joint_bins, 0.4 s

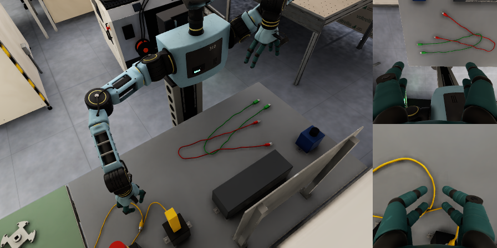R joints 106 81 -120 75 -84 77 63, 429 -569 48, -1 0 -100, -33 94 0, 27, tips 19 -21 131, 19 22 131, -19 22 131, -19 -22 131. L joints 151 44 -107 113 -40 99 -24, 318 142 366, 0 0 -100, 0 -100 0, 112, tips 19 66 131, 19 -66 131, -19 -66 131, -19 66 131. Torso joints 694. Base. Camera 846 -512 966, -54 28 -79, 53 84 -6

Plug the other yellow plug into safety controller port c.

117 125 127 125 131 115 123 61 128 128 128 128 128 128 128 128 128 128 128 128 128 128 128 128 128 128 128 255 128 128 128 128 128 128 128 128 128 128 128 128 128 128 128 128
